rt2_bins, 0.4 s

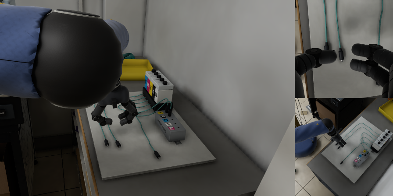R 782 114 105, 16 26 -95, 99 -8 14, 24, tips 0 -24 158, 15 22 160, -15 22 160. Base. Camera 599 -711 620, 31 85 -44, 95 -31 7

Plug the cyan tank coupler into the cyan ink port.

0 105 125 107 83 151 148 216 128 128 128 128 128 128 128 128 128 128 128 128
